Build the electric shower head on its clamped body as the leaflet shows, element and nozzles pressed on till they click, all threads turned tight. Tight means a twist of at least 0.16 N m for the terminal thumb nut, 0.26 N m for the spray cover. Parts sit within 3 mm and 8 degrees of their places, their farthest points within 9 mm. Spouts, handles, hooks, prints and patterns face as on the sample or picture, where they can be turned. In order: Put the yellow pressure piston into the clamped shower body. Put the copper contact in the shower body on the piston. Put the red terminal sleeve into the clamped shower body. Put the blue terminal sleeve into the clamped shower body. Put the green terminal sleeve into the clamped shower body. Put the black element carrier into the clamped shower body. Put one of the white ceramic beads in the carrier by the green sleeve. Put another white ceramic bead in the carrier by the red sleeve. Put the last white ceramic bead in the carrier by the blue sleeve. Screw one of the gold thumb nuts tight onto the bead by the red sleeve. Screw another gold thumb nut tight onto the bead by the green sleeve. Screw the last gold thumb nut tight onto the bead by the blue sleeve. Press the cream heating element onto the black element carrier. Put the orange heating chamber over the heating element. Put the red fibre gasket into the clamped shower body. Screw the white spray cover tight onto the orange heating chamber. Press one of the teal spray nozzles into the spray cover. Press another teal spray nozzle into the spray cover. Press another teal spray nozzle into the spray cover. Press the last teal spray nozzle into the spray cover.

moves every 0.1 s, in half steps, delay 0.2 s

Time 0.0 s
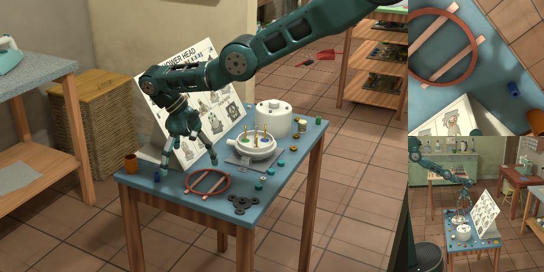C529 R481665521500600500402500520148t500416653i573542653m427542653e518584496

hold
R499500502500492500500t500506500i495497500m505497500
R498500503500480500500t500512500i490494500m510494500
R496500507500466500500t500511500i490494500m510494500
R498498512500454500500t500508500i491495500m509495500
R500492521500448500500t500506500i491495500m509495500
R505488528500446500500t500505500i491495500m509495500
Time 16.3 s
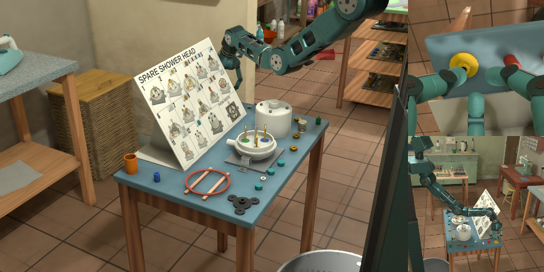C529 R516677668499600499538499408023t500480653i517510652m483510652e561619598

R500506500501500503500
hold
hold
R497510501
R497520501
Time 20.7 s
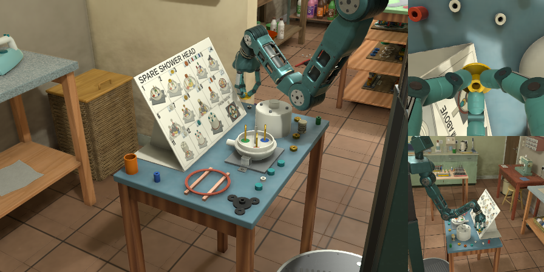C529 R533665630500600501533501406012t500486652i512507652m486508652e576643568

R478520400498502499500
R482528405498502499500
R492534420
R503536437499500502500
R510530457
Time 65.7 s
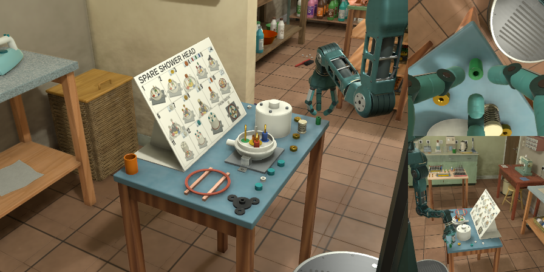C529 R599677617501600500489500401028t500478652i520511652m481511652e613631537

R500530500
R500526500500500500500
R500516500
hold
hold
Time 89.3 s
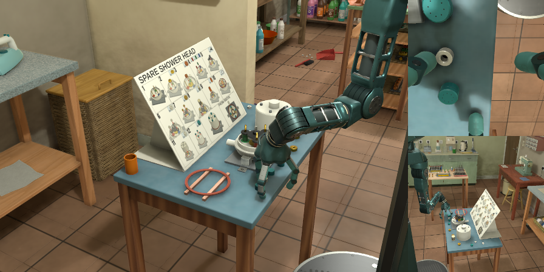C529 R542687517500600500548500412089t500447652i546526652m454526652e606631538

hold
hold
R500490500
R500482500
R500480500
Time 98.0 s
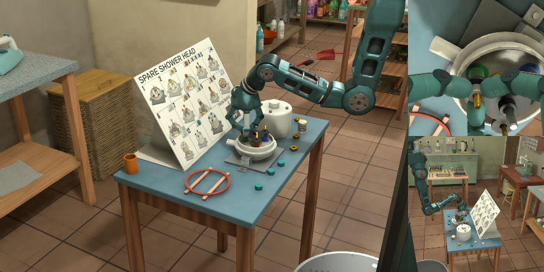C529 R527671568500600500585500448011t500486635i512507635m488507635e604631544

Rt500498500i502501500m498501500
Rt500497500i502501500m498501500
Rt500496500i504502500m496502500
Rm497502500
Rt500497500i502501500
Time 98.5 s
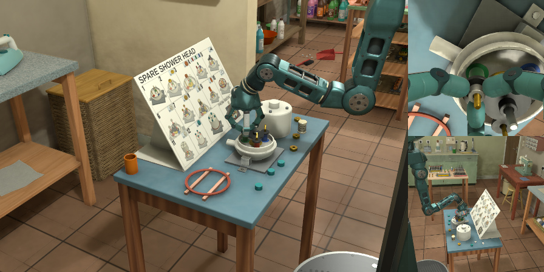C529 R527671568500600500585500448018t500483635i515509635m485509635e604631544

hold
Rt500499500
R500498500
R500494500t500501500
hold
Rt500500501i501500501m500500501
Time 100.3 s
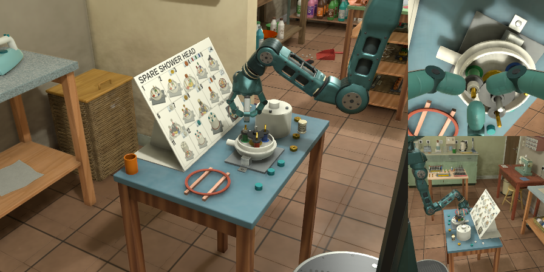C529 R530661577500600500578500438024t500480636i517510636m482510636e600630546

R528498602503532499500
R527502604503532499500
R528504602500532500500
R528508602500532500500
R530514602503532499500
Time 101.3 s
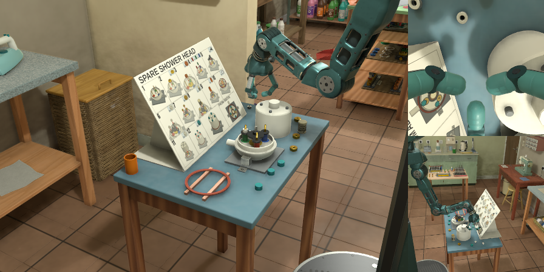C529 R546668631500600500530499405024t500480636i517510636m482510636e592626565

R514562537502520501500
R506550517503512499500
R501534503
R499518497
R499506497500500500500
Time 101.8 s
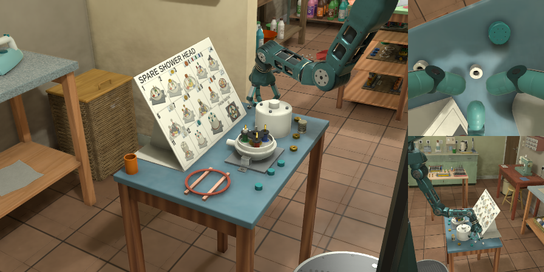C529 R549682640500600500515500401024t500480636i517510636m482510636e591624570

hold
hold
R500508500
R500518500
R500528500
R500532500
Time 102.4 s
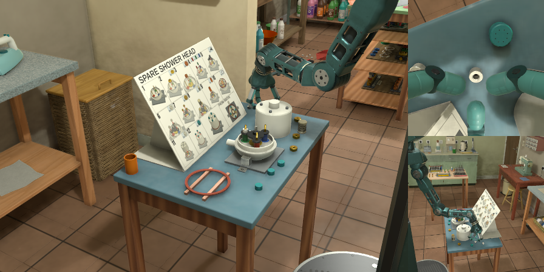C529 R549684640500600500515500401024t500480636i517510636m482510636e591624569

R500528500
R500520500
R500510500
hold
hold
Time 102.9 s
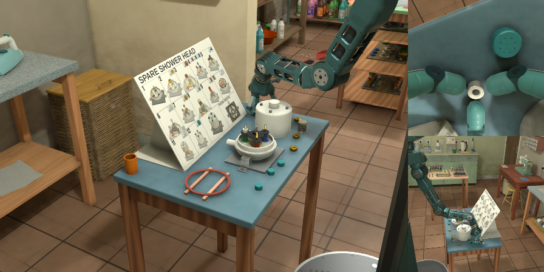C529 R549691640500600500515500401024t500480636i517510636m482510636e591624570

Rt500505500i496498500m504498500
hold
Rt500504500i496498500m504498500
Rt500504500i496498500m504498500
Ri496498500m504498500
Rt500499500i499500500m501500500
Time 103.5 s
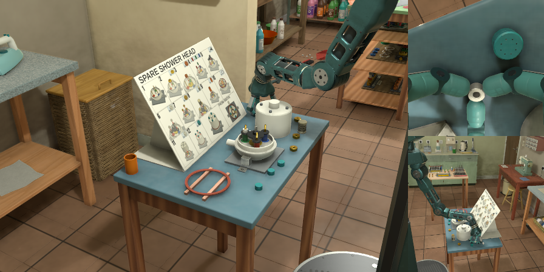C529 R549691640500600500515500401014t500485636i514508636m486508636e591624570

Rt500500499i498499498m503498498
Rt500503497i495497496m505497496
Rt500505497i493496495m507496495
hold
Ri495497496
Rt500503498
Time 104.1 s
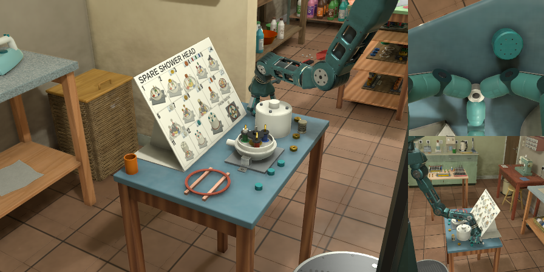C529 R549691640500600500515500401011t500486635i512507636m488507636e591624570

hold
hold
R500486500
R498470499
R498448492500492500500
R496430482500486500500
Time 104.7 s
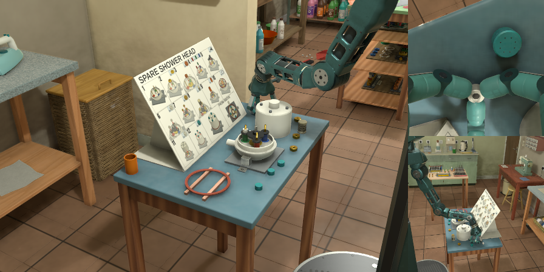C529 R549688640500600500515500401011t500486635i512507635m488507636e591624570

R493416464500480500500
R486412447498476499500
R482422426498472499500
R481436411498472499500
R480454400498472499500
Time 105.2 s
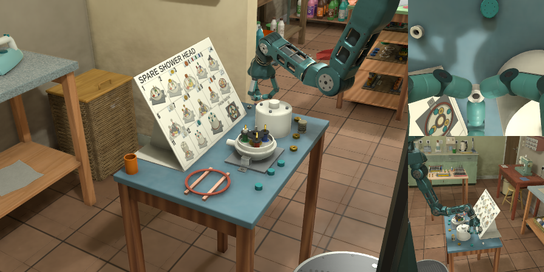C529 R546667629500600501534501406011t500486635i512507635m488507636e594627563

R482470394498474499500
R485484388499474502500
R486492387499474502500
R486498387498474499500
R483500387498472499500
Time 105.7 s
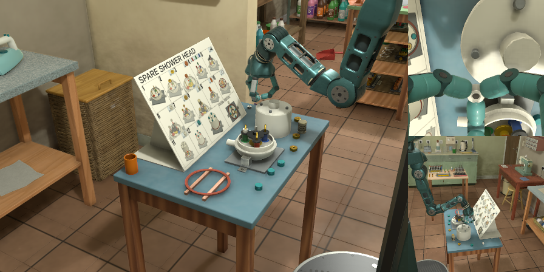C529 R542659600499600501556501417011t500486635i512507635m488507636e601630550

R482500389498472499500
R482498389497472501500
R482500389497472501500
R483502392498472499500
R484506409498476499500
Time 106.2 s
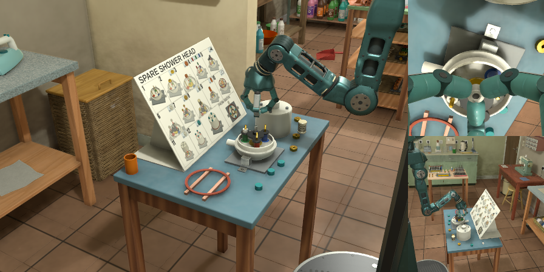C529 R538659570500600501575501434011t500486635i512507635m488507636e608631543

R487510429497480501500
R492514457497486501500
R496518479498492499500
R499512493
R499504497499498502500
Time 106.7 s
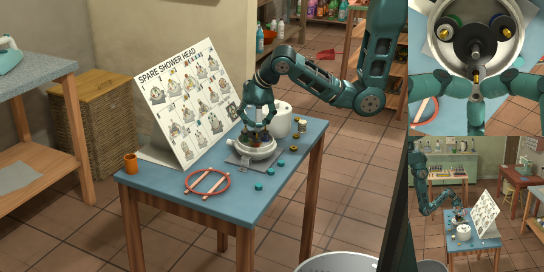C529 R535662554500600501585500447011t500486635i512507635m488507636e610631542

hold
hold
R499508502
R501518503
R502526501t500502499i495497497m506495495
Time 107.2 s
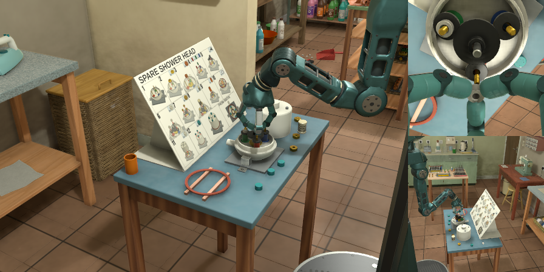C529 R535663554499600500585501448011t500486635i512507635m488507636e611631542

R500530500
R500530500
R500526500
R500514500
R500504500
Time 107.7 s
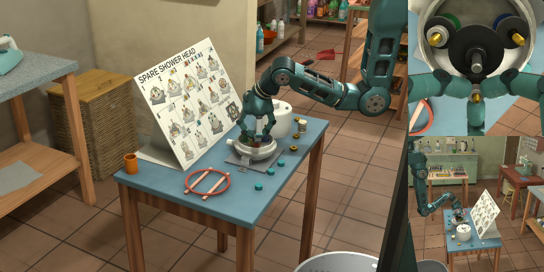C529 R535670554500600500585500448011t500486635i512507636m488507636e613631542

hold
hold
Rt500501499i497498498m503498498
Rt500501500i499500500m501500500
Rt500499500i501500500m499500500
Rt500498500i502501500m499501500
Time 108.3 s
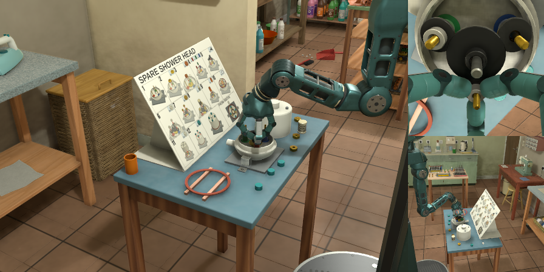C529 R535671554499600500585501448012t500486636i512507636m487507636e614631542

Rt500497500i502501500m498501500
Rt500497500i503501500m498501500
Rt500496500i504502500m496502500
Rt500496500
Rt500496501
hold
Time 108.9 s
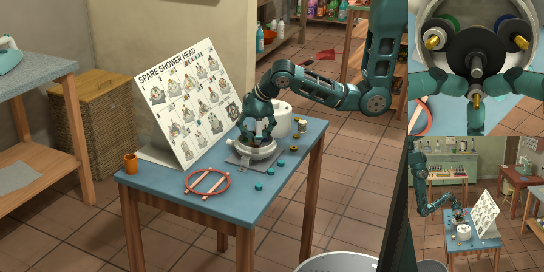C529 R535671554499600500585501448021t500481635i516509636m484509636e614631542

hold
R500498500
R500496500t500499502
Rt500500501
Rt500501500
hold
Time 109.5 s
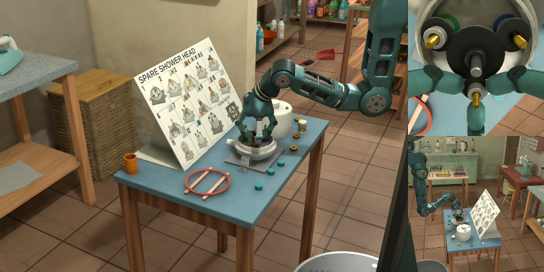C529 R535670554499600500585501448025t500478637i517510636m482510636e614631542

hold
R500490500
R500478500
R499466502500502500500
R500462504501504498500
R499464522501512498500
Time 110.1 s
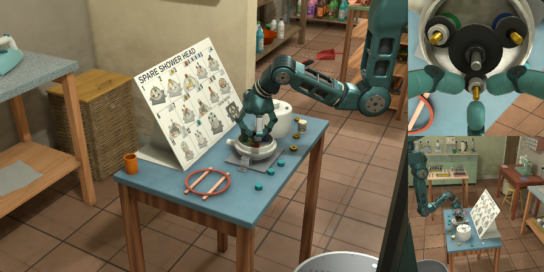C529 R535667554499600500585501448024t500479637i517510636m482510636e613631542

R497472542500520500500
R495480566500528500500
R495488582500534500500
R493498590500536500500
R491506589500536500500
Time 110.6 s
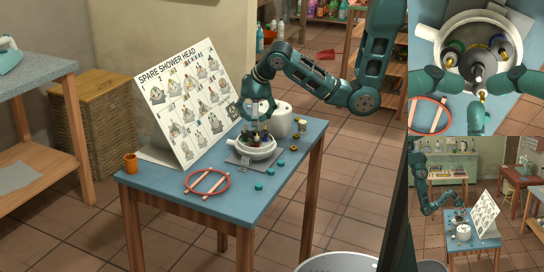C529 R534659567500600500573500431024t500479637i517510636m482510636e605631543

R493510578500532500500
R494512563503526499500
R496510544503520499500
R498508529502512501500
R499504513502506501500
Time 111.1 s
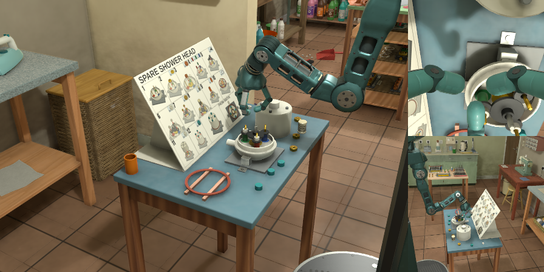C529 R533662586500600500552500415024t500479637i517510636m482510636e598630548

hold
R500500500
hold
R500502500
R500510500e500510500
R500526500e499526502
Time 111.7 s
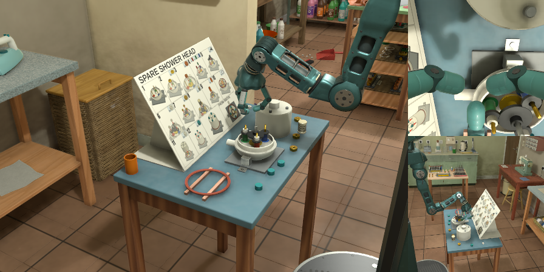C529 R532662588500600501550501413024t500479637i517510636m482510636e597630548

R501538498e499540502
R500540500e499542502
R500530500e497532501
hold
R500502500
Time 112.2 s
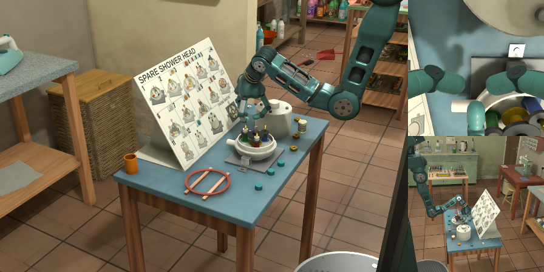C529 R532671588500600501550501413024t500479637i517510636m482510636e597639548

hold
hold
hold
R505492507498506499500
R510484519498514499500
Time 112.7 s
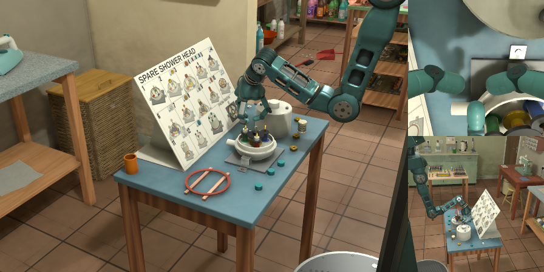C529 R532671588500600501550501413024t500479637i517510636m482510636e597639548

R513474539500524500500
R516470557500532500500
R517472580499540497500
R513478599499546497500
R508490608500548500500
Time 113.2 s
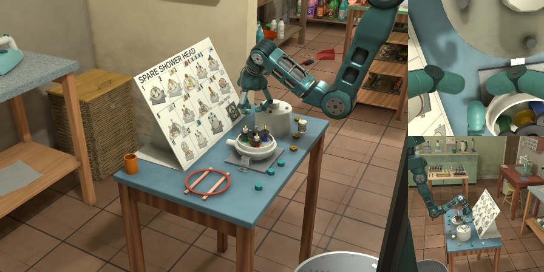C529 R536665600500600499527499404024t500479637i517510636m482510636e592637554

R508502610502546501500
R518512606503544499500
R530520602503542499500
R538528599501542498500
R536532596500542500500
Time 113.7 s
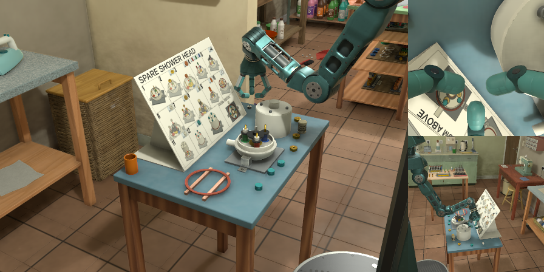C529 R541666629500600499485499401024t500479637i517510636m482510636e583630569

R515534593499542502500
R492538585500536504500
R476546564501516503500
R471554539503494499500
R478546515504486497500
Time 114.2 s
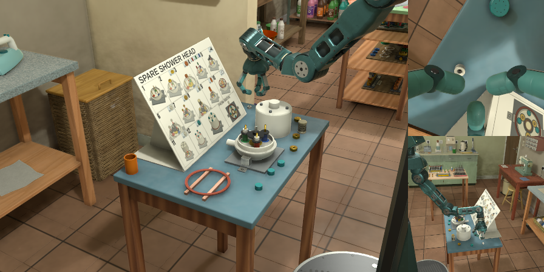C529 R543676652498600497455497411024t500479637i517510636m482510636e577619586

R488532500504486497500
R497518498
hold
hold
hold
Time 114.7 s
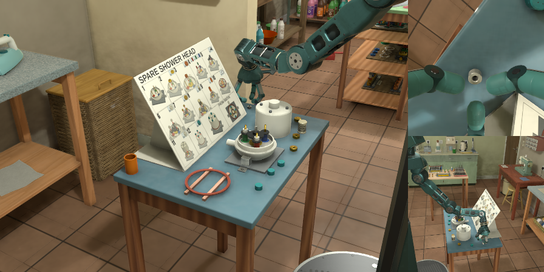C529 R540684654500600499463499407024t500479637i517510636m482510636e575617587

R499508497
R499518497
R501528498
R500530500502498501500
R500528500
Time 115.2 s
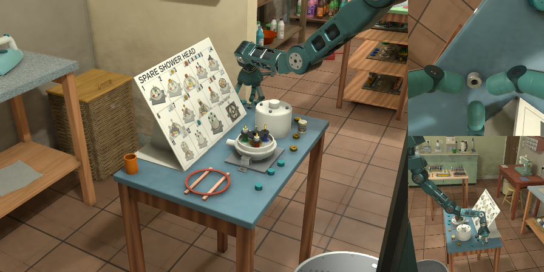C529 R540687654500600499463499407024t500479637i517510636m482510636e574616588

R500520500
hold
R500502500
hold
hold
R498502499t500505500i496498500m504498500
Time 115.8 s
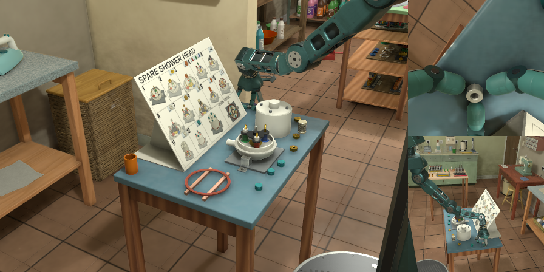C529 R540691654500600500464500407024t500479636i517510636m482510636e574616588

hold
hold
Rt500503501i496498501m504498501
Rt500503501i496498501m504498501
Rt500504500i496498500m504498500
Rt500500498i498499498m502499498
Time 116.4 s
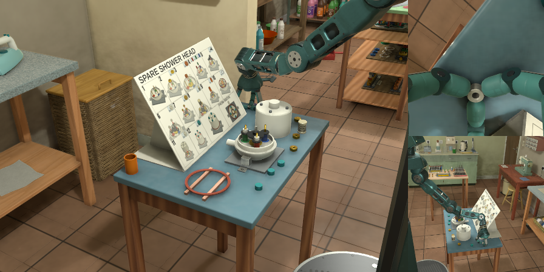C529 R540691654500600500464500407013t500485637i513507637m487507637e574616588

Rt500502497i496498496m504498496
Rt500504496i494496494m507496494
Ri494497496m506496496
Rt500504498
hold
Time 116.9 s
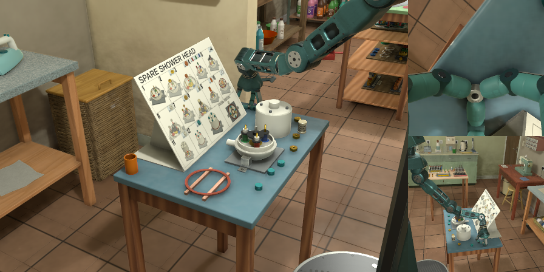C529 R540692654500600500464500407011t500486635i512507635m488507635e574616588

hold
R502488501500502500500
R503474499
R514456496499500502500
R526444487498496503500
R526442471499486502500
